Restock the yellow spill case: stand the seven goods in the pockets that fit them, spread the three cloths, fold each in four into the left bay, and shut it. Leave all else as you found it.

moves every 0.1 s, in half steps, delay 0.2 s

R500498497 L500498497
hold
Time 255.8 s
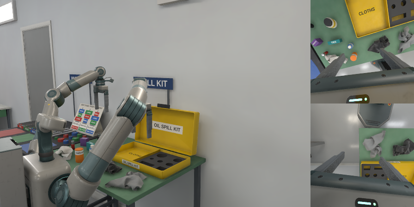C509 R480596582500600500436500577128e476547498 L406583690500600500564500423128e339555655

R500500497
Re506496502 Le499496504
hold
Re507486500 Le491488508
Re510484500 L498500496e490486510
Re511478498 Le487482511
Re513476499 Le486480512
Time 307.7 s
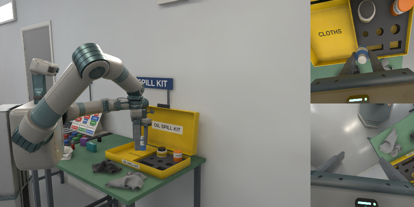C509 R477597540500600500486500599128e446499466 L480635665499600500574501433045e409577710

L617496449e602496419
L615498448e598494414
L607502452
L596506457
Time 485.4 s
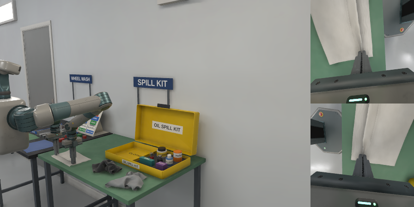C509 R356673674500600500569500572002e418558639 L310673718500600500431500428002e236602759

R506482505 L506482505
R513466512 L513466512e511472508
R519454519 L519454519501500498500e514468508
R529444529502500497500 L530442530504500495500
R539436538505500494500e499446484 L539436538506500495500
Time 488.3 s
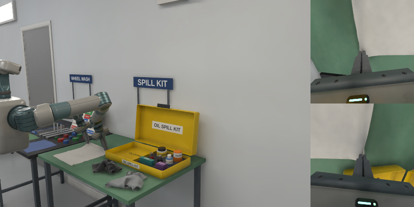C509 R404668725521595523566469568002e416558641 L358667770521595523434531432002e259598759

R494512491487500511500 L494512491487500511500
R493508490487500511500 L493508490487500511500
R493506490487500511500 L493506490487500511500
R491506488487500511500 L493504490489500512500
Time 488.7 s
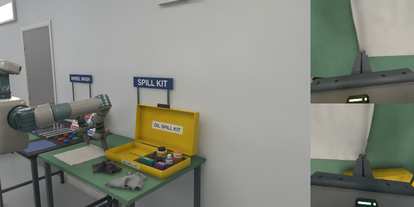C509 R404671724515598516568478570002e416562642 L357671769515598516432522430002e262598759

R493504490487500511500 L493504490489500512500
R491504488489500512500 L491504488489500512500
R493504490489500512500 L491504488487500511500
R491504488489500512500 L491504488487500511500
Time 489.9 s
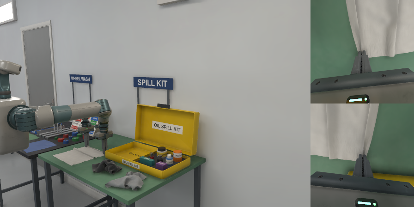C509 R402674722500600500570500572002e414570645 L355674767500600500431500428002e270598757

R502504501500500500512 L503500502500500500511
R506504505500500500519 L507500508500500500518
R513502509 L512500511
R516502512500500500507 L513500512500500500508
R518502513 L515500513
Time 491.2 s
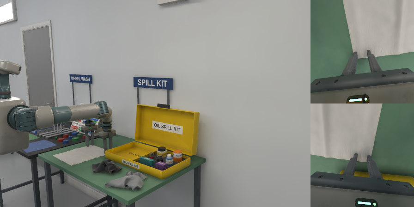C509 R407674728500600499569501572035e411573649 L361674772500600499431499428035e278597755

hold
hold
R501496498e494498505 L501492498
R501486498 L500484497
R501468498 L500466497
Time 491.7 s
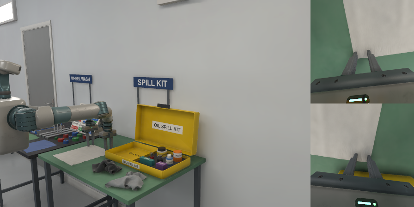C509 R408674728500600500569501572035e411574649 L361674773500600500431500428035e278597754

R498452496 L498450496
R494442491 L495440494
R488440486 L489440487
R481440476 L478442476
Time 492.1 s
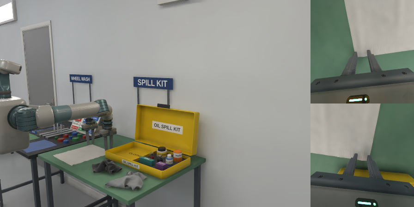C509 R408669728500600499569501572035e411570649 L361669773500600500431500428035e278595755

R469442465500500500503 L469440465e471472516
R454438448 L454438448e451472519
R440438433 L439438435500500500503e440474521
R431436425 L429436425
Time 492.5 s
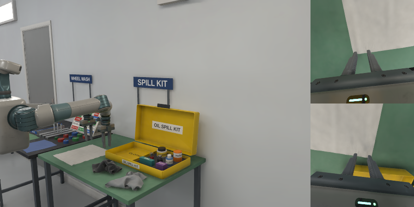C509 R404660725500600500569500572038e414563646 L358659770500600500431500428035e274591757

R429436421e516432457 L425438423
R428438422 L428440422
R433440426 L432442427
R439448435 L440448436
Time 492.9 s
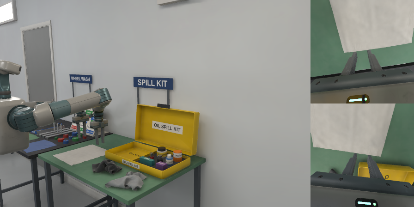C509 R394649713501600500569499572038e417552638 L347649758501600501431501428038e263586761

R452456444 L450456446
R464468458 L465468460
R476480472 L477478473
R486488485 L487488483
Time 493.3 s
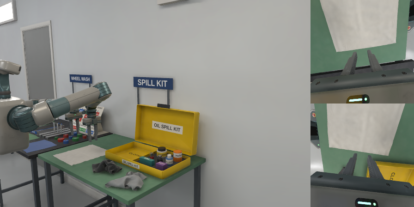C509 R384641703500600500569499572038e418542632 L337641749501600501431501428038e254583762

hold
hold
hold
R500506497 L500504497
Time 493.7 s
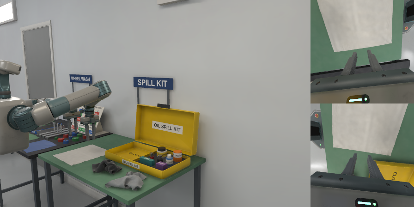C509 R382639701500600500569500572038e419540631 L335639746500600500431500428038e252582763

R500516497 L501514498
R502534497 L501534498
R504552498 L503552500
R504574498e501542518 L504574498
R503590500 L506588499
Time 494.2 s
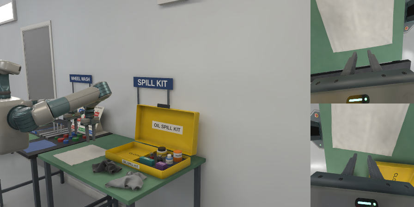C509 R382643701500600500569500572038e419541632 L335643746500600500431500428038e252584763

R503594500 L504594498e503544492
R503590500 L503588500
R501578498 L501578498
R500570497 L500570497
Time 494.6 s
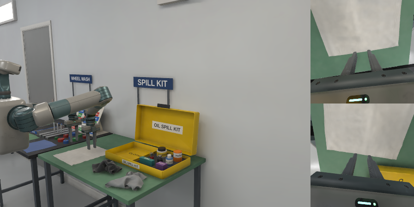C509 R382657701500600499569501572038e419549635 L336657746500600500431499428038e252591762

R500558497 L500558497
R501548498 L500548497
R501536498 L501536498
R500526497 L500526497
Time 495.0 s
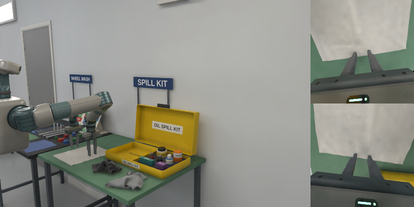C509 R383669701500600499569501572038e419557637 L336668746500600500431500428038e252596760

R500518497 L500516497
R500514497 L500512497
hold
hold
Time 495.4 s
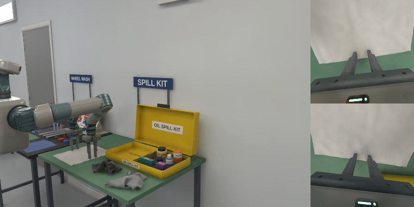C509 R383673701500600499569501572038e419561638 L336673747500600500431500428038e252599760

hold
hold
hold
R498502499500500500490 L501500498500500500495
R498502499500500500490
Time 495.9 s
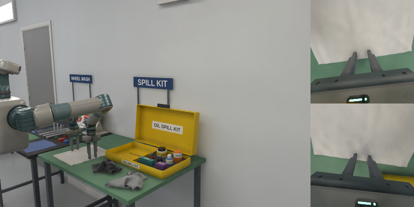C509 R383674701500600500569500572038e419561638 L336674746500600500431500428038e252600760

L500500497500500500497
R500502497502500501503
hold
hold
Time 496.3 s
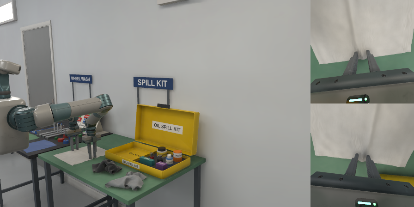C509 R383674701500600500569500572028e419561639 L336674746500600500431500428030e252600759

hold
R500502497500500500490 L498500499500500500495
R500502497500500500490
L498500499500500500497
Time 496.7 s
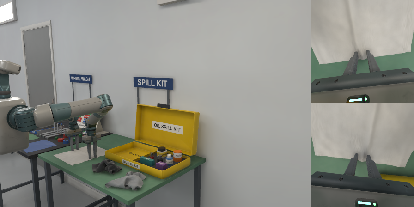C509 R383674701500600500569500572031e419562638 L336674746500600500431500428025e252600760

R500502497500500500503
R500502497500500500495 L500500497500500500495
hold
L500500497500500500497
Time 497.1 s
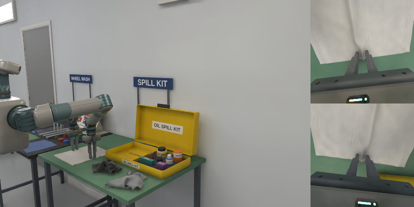C509 R383674701500600500569500572024e419562638 L336674747500600500431500428018e252600760

hold
R500502497500500500492 L500500497500500500495
R500502497500500500492
R500502497500500500495 L500500497500500500497
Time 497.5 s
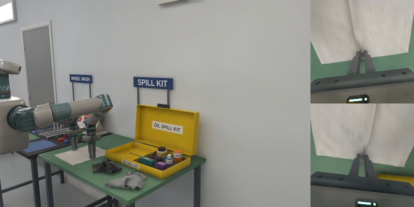C509 R383674701500600500569500572007e419561638 L336674746500600500430500428010e252600760

hold
L500500497500500500497
hold
hold
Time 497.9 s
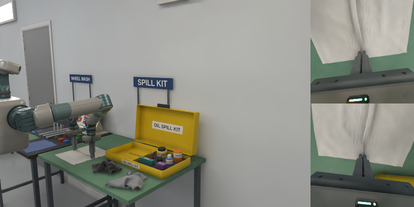C509 R383674701500600500569500572003e419561638 L336674746500600500430500428002e252600760

hold
hold
L498500499500500500504
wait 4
R500494497 L501492498
R500482497 L501480498
R500462497 L501460498
R500440497 L500438497
R498424496e498450489 L500422497
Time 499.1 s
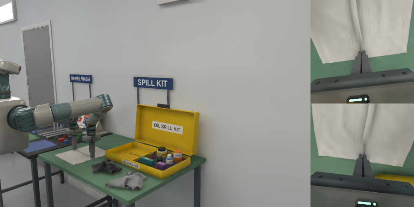C509 R383673701500600500569500572003e419561638 L336673747500600500430500428002e252599760

R501416496 L497414498e506456509
R500410497 L498412499e508452509
R500410497 L498410499
R500410497 L501410498
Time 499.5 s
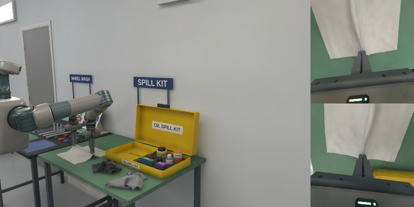C509 R383662701500600500569500572003e419553636 L336662747501600500430500428002e252594761

R500412497 L498410499
R497414498499502502500 L500412500499502502500
R494418498499504502500 L499418502499504502500
R482430497499510502500 L502430507500510503500
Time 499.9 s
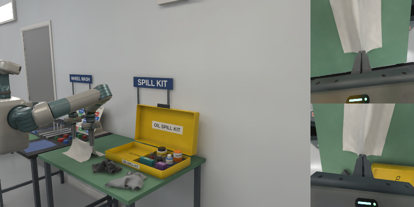C509 R383648701500600500569500572003e419544632 L336648747500600500430500428002e252586762

R468442499499518502500 L504442515500516503500
R451460499498526503500 L505458524499526504500
R437470501498534503500 L506470532496534505500
R430478501496538505500 L508478536498538506500
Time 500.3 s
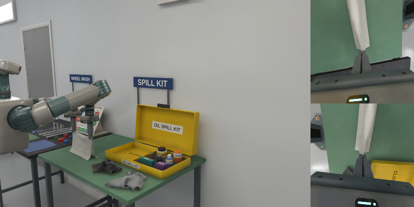C509 R381636701499600500573501568003e418538631 L336636748499600500427499431002e254580763

R427480501496540505500e467478531 L509480539499540504500
R427482501498540506500e469480529 L509482539499540504500
R426482500498540506500e467478528 L507482538499542504500
R424482499498542506500 L507480538499542504500e521470498
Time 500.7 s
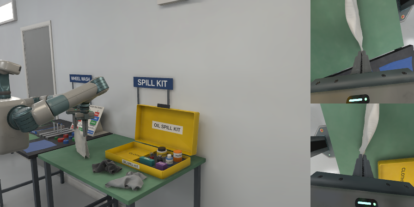C509 R370632702497600499585503552003e414534635 L338632754496600498415496447002e257577763

R426482500498542506500 L509480539499542504500e523460499
R427482501498542506500 L509480539499540504500e522462497
R428484504498540506500 L511482536498540506500e526470495
R426486505498540506500 L510486530498540506500e529482494
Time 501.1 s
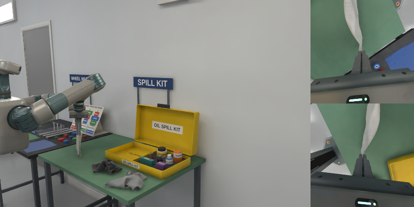C509 R358629703494600498595507531003e408529639 L339629761493600499405493469002e260573762

R428488509500540507500 L513486527499540504500
R429490512500540507500 L514490518501540506500
R431492516501542506500 L515492513502542504500e532484494
R430496521501542506500 L516496505504542505500e530474493
